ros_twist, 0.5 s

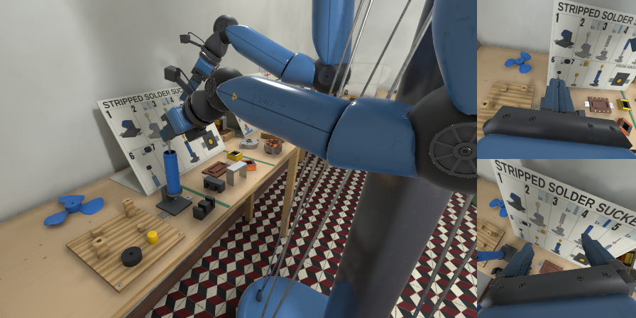R 423 -327 269, 58 -4 -82, 8 -99 11, 94. L 419 -78 216, 68 -47 -56, -57 -82 0, 5. Base. Camera 234 444 413, 2 -90 -44, -100 -3 2

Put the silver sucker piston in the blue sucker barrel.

right_twist: {linear: {x: 0.000, y: 0.000, z: 0.000}, angular: {x: 0.00, y: 0.00, z: 0.00}}
right_gripper: {position: 0.094}
left_twist: {linear: {x: 0.000, y: 0.000, z: -0.001}, angular: {x: 0.00, y: 0.00, z: 0.00}}
left_gripper: {position: 0.057}
cmd_vel: {linear: {x: 0.000, y: 0.000}, angular: {z: 0.000}}
